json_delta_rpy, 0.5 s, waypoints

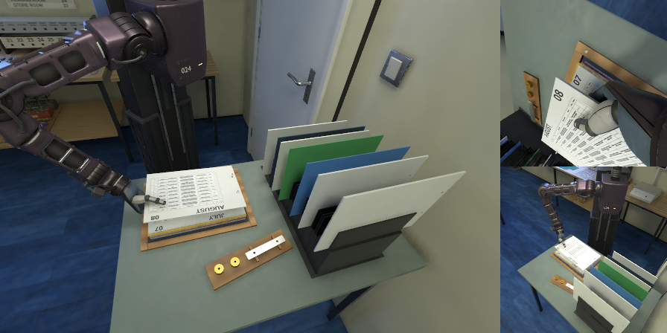R 275 -317 81, 82 57 -1, 11 -17 -98, 2, tips 12 32 104, 18 47 105, 3 46 105, -11 43 103, -23 43 91. Base. Camera 703 -518 660, -39 61 -70, 81 59 6

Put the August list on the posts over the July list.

{"arm": {"position": {"x": -37.8, "y": -48.0, "z": -8.5}, "rotation": {"roll": -7.8, "pitch": 11.0, "yaw": -1.6}, "grip": 0.12, "thumb": {"thumb_x": 0.2, "thumb_y": -3.5, "thumb_z": -0.1}, "index": {"index_x": 0.0, "index_y": 4.0, "index_z": -0.1}, "middle": {"middle_x": 0.0, "middle_y": 4.7, "middle_z": -0.3}, "ring": {"ring_x": 0.1, "ring_y": 3.9, "ring_z": -0.2}, "little": {"little_x": -0.3, "little_y": 4.8, "little_z": 0.2}}, "base": {"forward": 0.0, "left": 0.1, "turn_left": 0.0}}
